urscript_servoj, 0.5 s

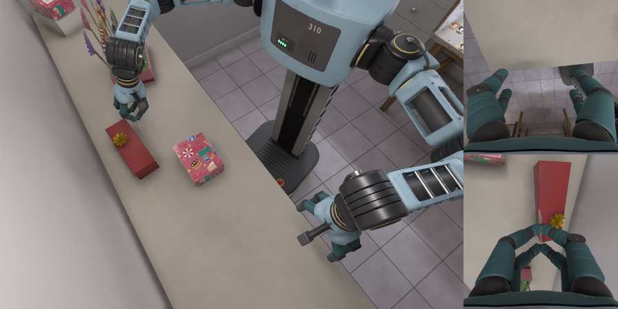R joints 80 54 -74 96 -109 92 -129, 555 -288 1025, 25 -10 -96, 95 -18 26, 0, tips 19 -5 131, 19 6 131, -19 5 131, -19 -6 131. L joints 90 61 -69 92 -90 110 -80, 489 337 1113, 0 0 -100, -36 -93 0, 100, tips 19 58 131, 19 -58 131, -19 -58 131, -19 58 131. Torso joints 730. Base. Camera 683 261 1680, -31 -30 -90, -67 75 -2
servoj([1.3958, 0.9429, -1.2842, 1.6822, -1.9024, 1.5979, -2.2549]) # right
rq_move(255) # right
set_thumb([0.019, -0.005, 0.131]) # right
set_index([0.019, 0.006, 0.131]) # right
set_middle([-0.019, 0.005, 0.131]) # right
set_ring([-0.019, -0.006, 0.131]) # right
servoj([1.5623, 1.0566, -1.2007, 1.6051, -1.5636, 1.9275, -1.3939]) # left
rq_move(28) # left
set_thumb([0.019, 0.058, 0.131]) # left
set_index([0.019, -0.058, 0.131]) # left
set_middle([-0.019, -0.058, 0.131]) # left
set_ring([-0.019, 0.058, 0.131]) # left
set_torso([0.730])
set_base([0.000, 0.000, 0.0000])

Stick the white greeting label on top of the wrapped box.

servoj([1.4332, 0.5907, -1.3513, 1.6927, -1.9300, 1.6718, -1.8621]) # right
set_thumb([0.019, 0.006, 0.125]) # right
set_index([0.019, -0.013, 0.121]) # right
set_middle([-0.019, -0.012, 0.121]) # right
set_ring([-0.019, 0.012, 0.121]) # right
servoj([1.5628, 1.0571, -1.2001, 1.6060, -1.5627, 1.9280, -1.3933]) # left
rq_move(27) # left
set_base([0.000, 0.000, 0.0001])
